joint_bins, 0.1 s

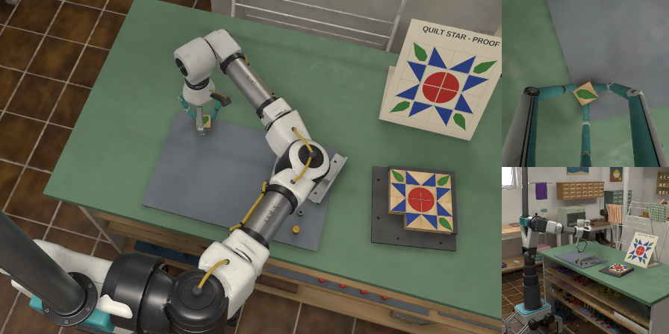R joints 76 22 -74 77 -108 96 97, 585 -22 29, 0 0 -100, -70 71 0, 39, tips 0 -26 199, 21 12 199, -23 15 199. Torso joints 326. Base. Camera -82 -333 1333, 39 10 -91, 25 -97 0

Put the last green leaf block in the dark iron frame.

131 128 129 129 130 131 129 36 128 128 128 129 129 129 127 129 129 128 128 128 128
